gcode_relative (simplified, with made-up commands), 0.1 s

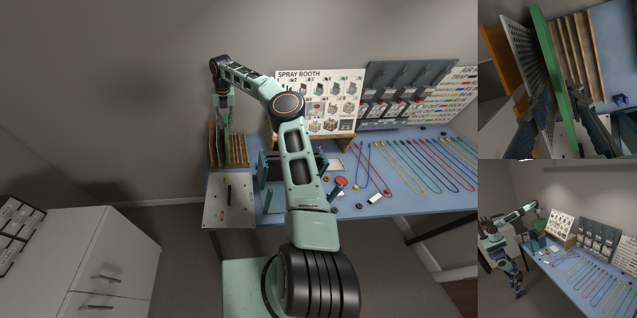R 702 141 195, 6 0 -100, -1 -100 0, 30. Base. Head -5 49. Camera -2 129 728, 66 -5 -75, -8 -100 0

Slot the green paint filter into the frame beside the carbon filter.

G91 G1 X0.4 Y0.1 Z-0.4
